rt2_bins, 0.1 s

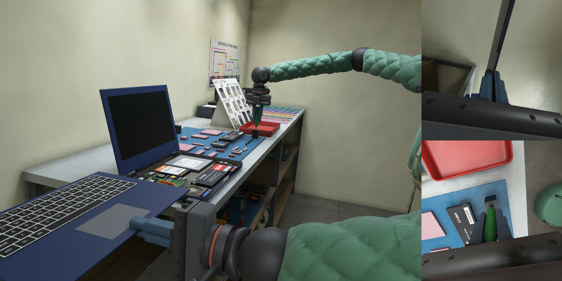R 739 -490 97, 0 0 -100, -100 -1 0, 17. L 654 613 89, 100 0 0, 0 0 100, 3. Base. Camera 392 999 343, 35 -91 -23, -93 -37 6

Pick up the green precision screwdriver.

0 128 128 132 128 128 128 255 128 128 128 128 128 128 255 128 128 128
